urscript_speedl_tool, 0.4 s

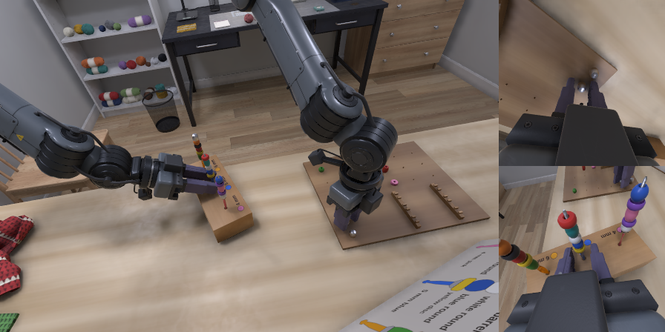R -135 439 399, 83 52 19, 22 0 -97, 30. L 159 489 311, 0 100 0, -82 0 -58, 26. Base. Camera 512, -7 70 71, 99 10 0

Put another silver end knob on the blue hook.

speedl(in_tool([-0.001, 0.000, -0.001, 0.00, 0.00, 0.00]), a=5) # right
rq_move(255) # right
speedl(in_tool([0.001, -0.001, 0.000, 0.00, 0.00, 0.00]), a=5) # left
rq_move(255) # left
set_base([0.000, 0.000, 0.000])
